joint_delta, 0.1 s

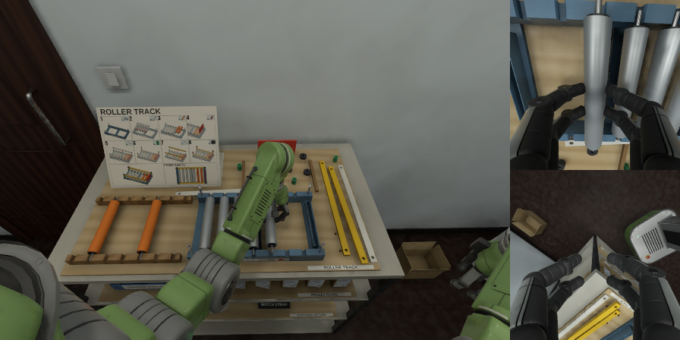R joints 32 -15 88 36 126 140 -55, 445 -426 1022, 0 0 -100, -85 53 0, 34, tips 18 -25 147, 18 24 146, -18 24 146, -18 -24 146. L joints -14 18 23 72 118 150 57, 551 79 959, -1 1 -100, -27 96 1, 23, tips 18 20 145, 18 -20 146, -18 -20 146, -18 19 146. Torso joints 800. Base. Head 14 47. Camera 112 17 1647, 66 17 -73, 24 -97 0

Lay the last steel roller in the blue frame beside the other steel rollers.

R500499501500500500500500t500500500i500500500m500500500r500500500 L500502491506512489511485t500469483i500545472m500545472r500456472 B500500500
